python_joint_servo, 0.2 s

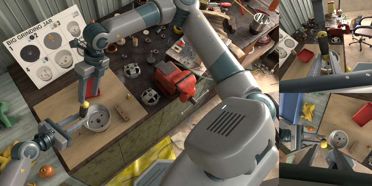R joints 100 21 -87 102 -71 71 -109, 539 77 322, -8 42 -90, 15 -89 -43, 60. L joints 65 64 -75 120 -66 38 -45, 531 140 220, 15 -85 -51, -99 -17 0, 27. Torso joints 699. Base. Camera 109 201 1080, 35 -33 -88, -68 -73 0
right.servo_j([1.739, 0.363, -1.511, 1.780, -1.245, 1.234, -1.903])
right.gripper.move(0.060)
left.servo_j([1.135, 1.124, -1.316, 2.094, -1.144, 0.657, -0.792])
left.gripper.move(0.027)
torso.move(0.699)
base.move(0.000, 0.000, 0.000)

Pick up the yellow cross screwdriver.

right.servo_j([1.733, 0.350, -1.509, 1.775, -1.256, 1.217, -1.900])
left.servo_j([1.128, 1.126, -1.314, 2.095, -1.138, 0.650, -0.799])
left.gripper.move(0.000)
